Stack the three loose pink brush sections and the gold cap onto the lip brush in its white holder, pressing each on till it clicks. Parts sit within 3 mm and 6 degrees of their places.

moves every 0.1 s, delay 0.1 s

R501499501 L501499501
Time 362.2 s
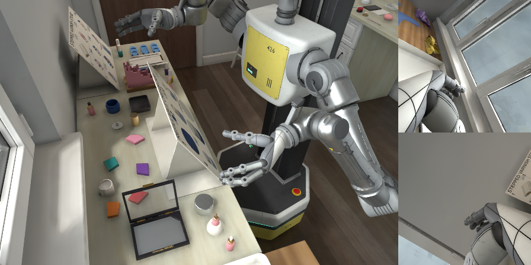C543 R450598471455504411411507545104t509490633i525612635m507613635r489613631e462567574 L516630369401505510509480598103t509510633i525388635m506387635r489387631e629680372

B496498506
B485493521
R502499503 B473486539
L504496505 B465482550
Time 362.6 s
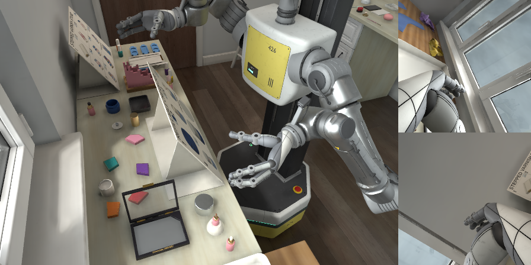C543 R453599468459504409409507541104t509490633i525612635m507613635r489613631e462567573 L523631369400505506505479598103t509510633i525388635m506387635r489387631e635680376

B464482551
B471486541
B483492524
hold
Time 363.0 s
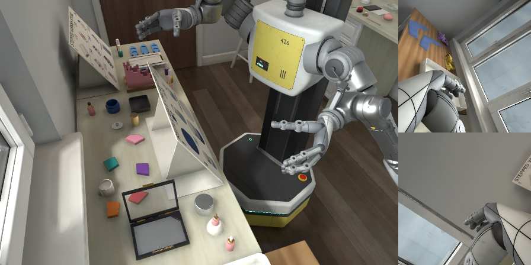C543 R469598466471503404405507529104t509490633i525612635m507613635r489613631e462567568 L552629377400505492492480598103t509510633i525388635m506387635r489387631e661680397

hold
hold
hold
hold
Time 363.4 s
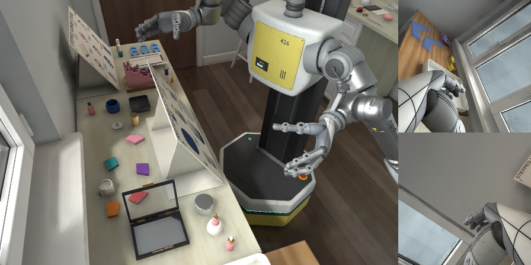C543 R468599464472504404404507529104t509490633i525612635m507613635r489613631e462567568 L551630376400505492491480597103t509510633i525388635m506387635r489387631e663680399

hold
hold
hold
hold
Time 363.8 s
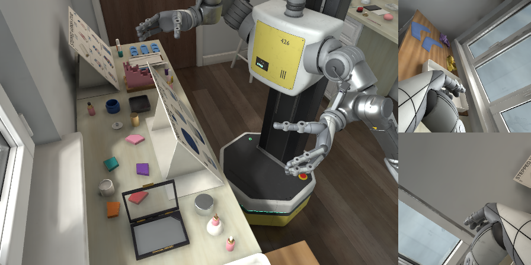C543 R469598465472504404404507529104t509490633i525612635m507613635r489613631e462567568 L552630376400505492491480598103t509510633i525388635m506387635r489387631e663680400

hold
Li499500500m500502500
Li497500500m499521498r500511501
Li494500500m499547484r499545493
Li493500500m500558458r499563468
Lm501540454r500552443
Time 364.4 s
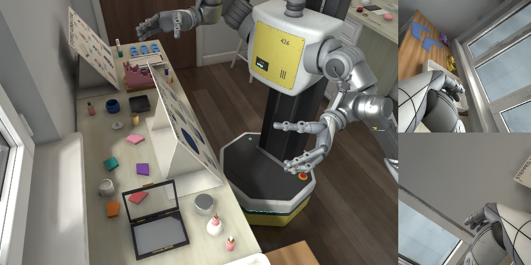C543 R469598465472504404404507529104t509490633i525612635m507613635r489613631e462567568 L552630376400505492491480598093t509510633i522388635m506413631r488405632e663680399

Lm501516468r500523450
Lm501504488r501504474
Lm500501493r501500493
Lt500498501i499501500r501500498
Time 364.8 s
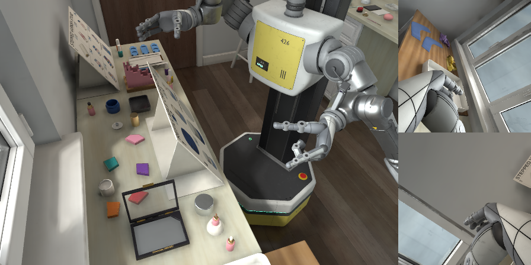C543 R469598465472504404404507529104t509490633i525612635m507613635r489613631e462567568 L552630376400505492491480598073t509510633i517389635m506453585r488456573e663680399

L497503498500499499500t501494501i499504501
L493509494500499498500t501491501i499507501
L489516490499497495500t501490500i500507499
L487523487499494491500i500505499
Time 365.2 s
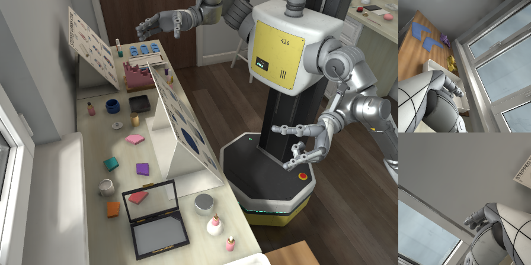C543 R469598465472504404404507529104t509490633i525612635m507613635r489613631e462567568 L550633374401507491489480597062t510504634i516398637m506453581r489456571e661681399

L486527487499491487500i500503498
L487528488499490485500t500498498i500504499
L488527489500489483500t501494500i500507500
L489527490501489483500t501491500i500510500
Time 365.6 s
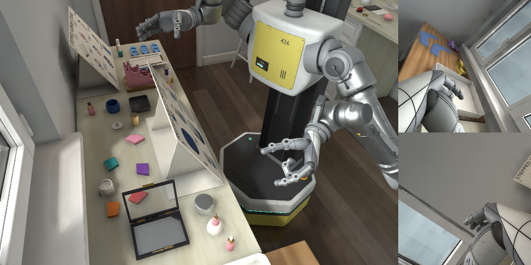C543 R469598465471504404404507529104t509490633i525612635m507613635r489613631e462567568 L545644368405522480476484596053t511498634i516403635m506453581r489456571e656679395

L489527491502489483500t502490500i500511500
L488528491502489483500t502489500i500511500e471485480
L488527490503490484500t502489500i500505500e472475478
L488527490504490484500t501491500i500505500e472471478
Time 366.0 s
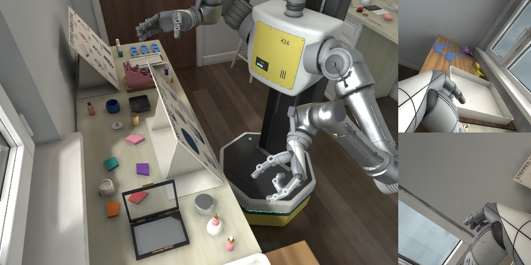C543 R469598465471504404404507529104t509490633i525612635m507613635r489613631e462567568 L540657363417545466458490590035t513486634i516416635m506453581r489456571e645674387

L488528489505489484500t500498500i501506499m500500499e468473480
L487528488505489484500t500486498i502521496m500500497r500500497e465476483
L485530487506491485500t500502500i500501500m500499500r500501500e465480487
L483531486506492487500t500501500m500500501r500500501e467483490
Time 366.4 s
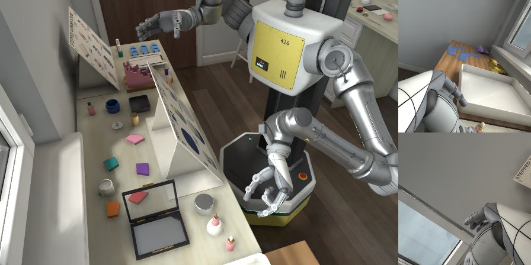C543 R469598465471504404404507529104t509490633i525612635m507613635r489613631e462567568 L534672356438566458441497581015t515473633i518431633m506453578r489456570e629661377

L484528487504494491500t499505501e473486493
L488520489502497495500e482488495
L493511494501499498500e490493497
L498504498
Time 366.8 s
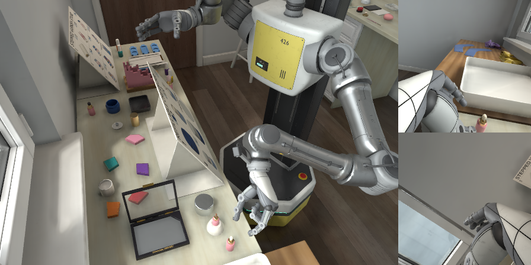C543 R468599465471504404404507529104t509490633i525612635m507613635r489613631e462567568 L529683351449574457435500576024t514478634i517422635m506453580r489457572e621657375

hold
hold
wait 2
L500498501
L501497502
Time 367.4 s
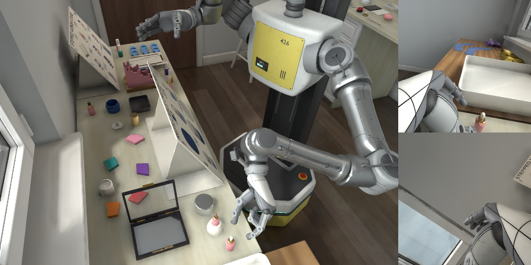C543 R469598465472504404404507529104t509490633i525612635m507613635r489613631e463567568 L528685351450575457435500576024t514478634i517422635m506453580r489457572e621656375

hold
hold
L499500500
L496507497e495499500
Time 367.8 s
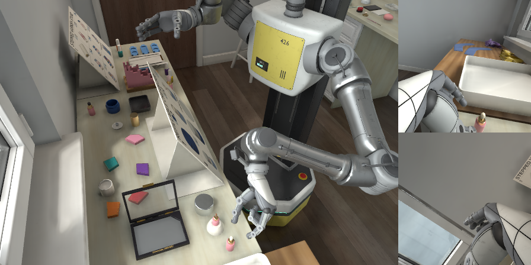C543 R469598465472504404404507529104t509490633i525612635m507613635r489613631e463567568 L528684351449575457435500576024t514478634i517422635m506453580r489457572e621656375

L492513495e492493498
L490517493e489493498
L489517491e489493498
L490514492501500500500e489493498
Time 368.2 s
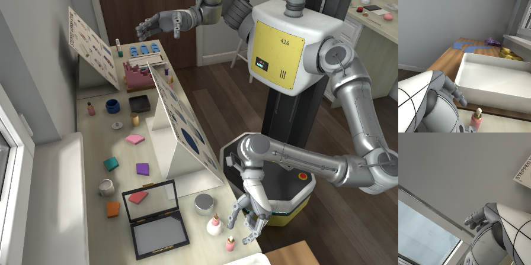C543 R469598465472504404404507529104t509490633i525612635m507613635r489613631e463567568 L525689348450575457435500576024t514478634i517421635m506453580r489457572e618654374

L493510494e490491498
L496506497e492491498
L498503499e495494499
Le496498500
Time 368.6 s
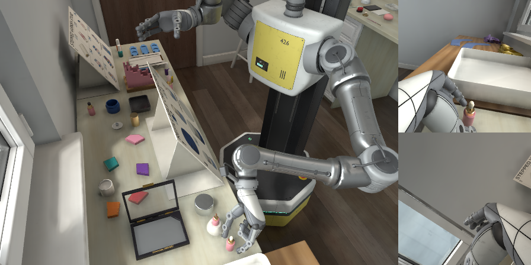C543 R469598465472504404404507529104t509490633i525612635m507613635r489613631e463567568 L522695345450575457435500576024t514478634i517421635m506453580r489457572e614650373

L500500501500500500500
hold
hold
Lt500498500i499501500
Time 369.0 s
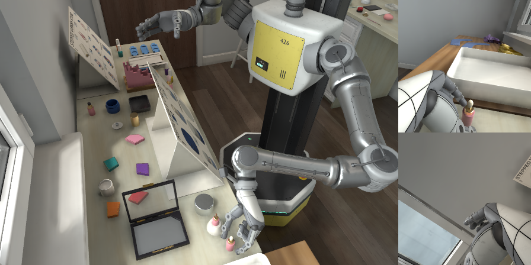C543 R469598465472504404404507529104t509490633i525612635m507613635r489613631e462567568 L521695345450575457435500576024t514478634i517421635m506453580r489457572e614650373

Lt501494500i500504500
hold
Lt501495500i500505500
Lt501496500i500504500
Lt501496500i500504500
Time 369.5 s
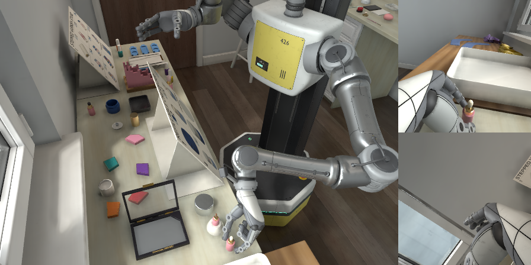C543 R469598465472504404404507529104t509490633i525612635m507613635r489613631e462567568 L521695345450575457435500576015t515471634i517426635m506453580r489457572e614650373

Lt501496500i500505500
Lt501497500i500505500
Lt501497500i500505500
Lt500499500i500503500
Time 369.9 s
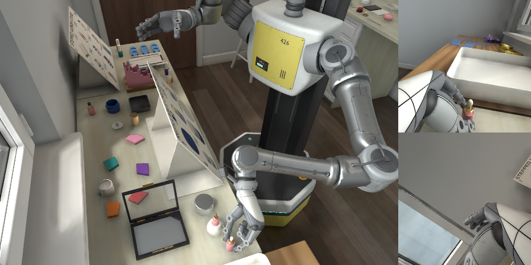C543 R469598465472504404404507529104t509490633i525612635m507613635r489613631e462567568 L521695345450575457435500576009t516468634i517431636m507453580r489457572e614650373

Lt501486496i502515495m500500499r500500498
Lt503470488i505529487m500500497r500500497
L501498501t505459480i507539479m500500496r500500497
L502492502t505460480i507537480r500500497e498491498
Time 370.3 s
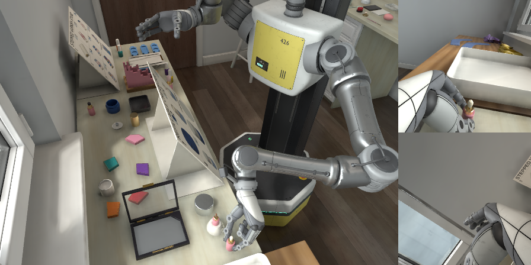C543 R469598465472504404404507529104t509490633i525612635m507613635r489613631e462567568 L521695345450575457435500576006t516466634i517434635m507453578r489456569e614650373

L502485503t505460480i507538480m500500497r500500497e498478495
L502477504500502500500t505460480i507538479m500500497r500500497e499469494
L501471507500505500500t505461480i507539479m500500497r500500497e501471496
L496468511500509500500t505461480m500500497r500499497
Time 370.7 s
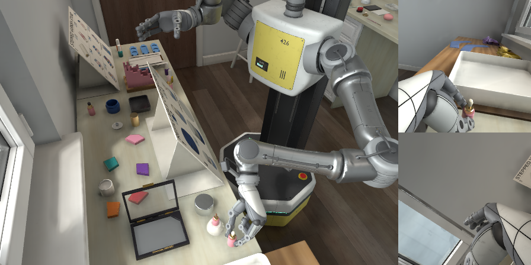C543 R469599465472504404404507529104t509490633i525612635m507613635r489613631e463567568 L522688346449575458437500577005t516465634i517433635m507453574r489456565e614641372

L492468513500513500500t505461480m500500497r500499497
L489471514500515500500t505461481m500500497r500499497
L487473515500515500500t505461481m500500497r500499498
L487481516500513500500t505461481m500499498
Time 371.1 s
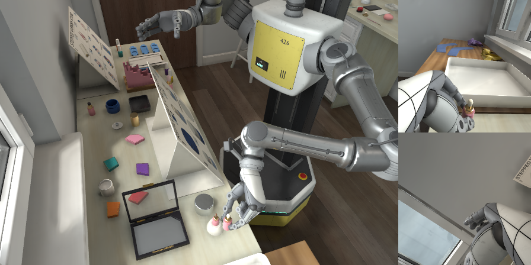C543 R469598465472504404404507529104t509490633i525612635m507613635r489613631e462567568 L517675353441575470454500589005t516464634i517433635m507453570r489455561e618631371

L488488517500511500500t505461481m500499498r500498499
L490497516500507500500t505461481m500499499
L492503513500504500500t505461481m500499499
L495503507t505461481
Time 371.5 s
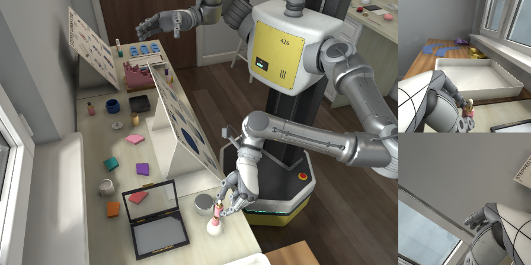C543 R469598465472504404404507529104t509490633i525612635m507613635r489613631e462567568 L513672359439575476464501593006t516464634i517433635m507452568r489453560e617630370

L499501503t505461481
Lt505461481
Lt505461481
Lt505461481
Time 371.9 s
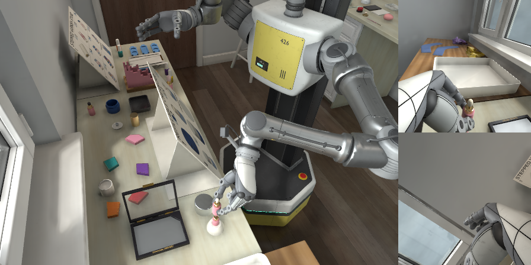C543 R469598465472504404404507529104t509490633i525612635m507613635r489613631e462567568 L512673360438575477465500594006t516464634i517433635m507451568r489453560e616631371

L501501501t505461481
L501505502t505461481
L500510502t505461481
L500514501t505461481
L501513501t505461481
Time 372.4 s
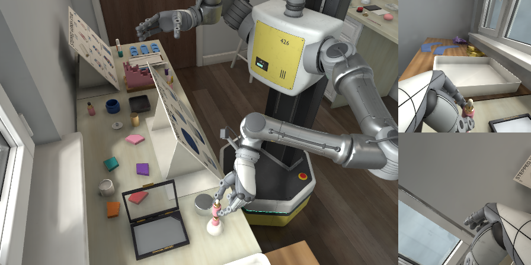C543 R469598465472504404404507529104t509490633i525612635m507613635r489613631e462567568 L512676360438575477465500594006t516464634i517433635m507451568r489453560e616632371

L501509501t505461481
L500506501t505461481
L500505501t505461481
L501504501t505461481
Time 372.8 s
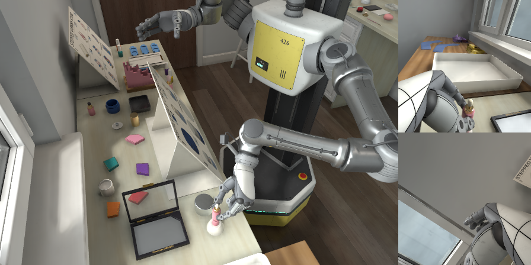C543 R469598465472504404404507529104t509490633i525612635m507613635r489613631e462567568 L512681360438575477465500594006t516464634i517433635m507451568r489453560e615635371

L501504501t505461481
L501504501t505461481
L500505501t505461481
L500506501t505461481
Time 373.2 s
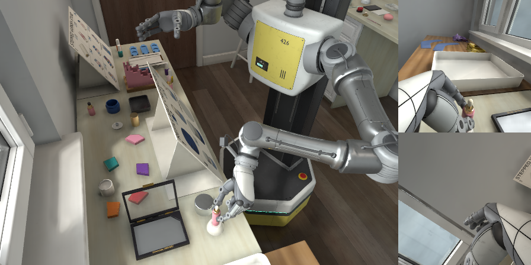C543 R469598465472504404404507529104t509490633i525612635m507613635r489613631e462567568 L512683361438575477465500594006t516464634i517433635m507451568r489453560e615636371

L501507501t505461481
Lt504461481
Lt504461481
L500502500t504461481
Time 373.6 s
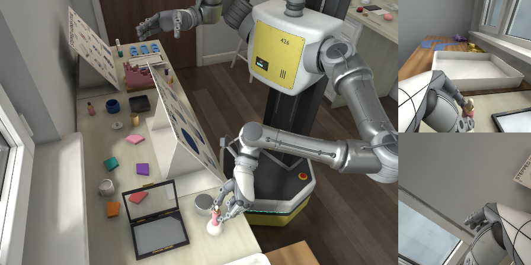C543 R469598465472504404404507529104t509490633i525612635m507613635r489613631e462567568 L512683361438575476465501594006t516464634i517433635m507451568r489453560e615636371

L500499500t504461481
L500496500t504461481
L501495501501500500500t504461481
L501495501t504461481
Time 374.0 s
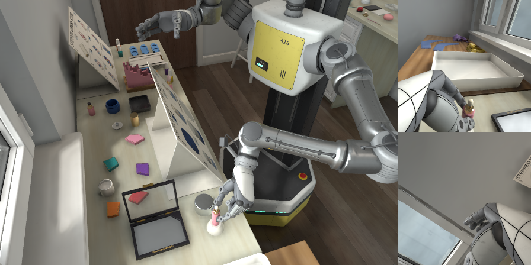C543 R468599465472504404404507529104t509490633i525612635m507613635r489613631e462567568 L512683360438575477465500594006t516464634i517433635m507451568r489453560e615636371

Lt505461481
Lt505461481
Lt505461481
Lt504461481
L500501501t504461481
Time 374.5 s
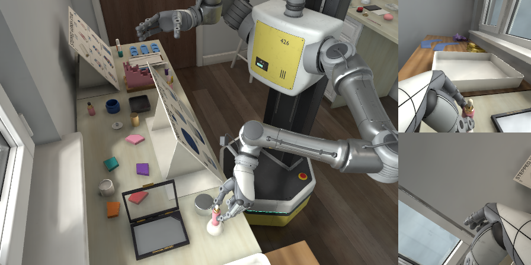C543 R469598465472504404404507529104t509490633i525612635m507613635r489613631e463567568 L512682360438575477465500594006t516465634i517433635m507451568r489453560e616635371

L500503501t504461481
Lt504461481
Lt504461481
L501499501t504461481
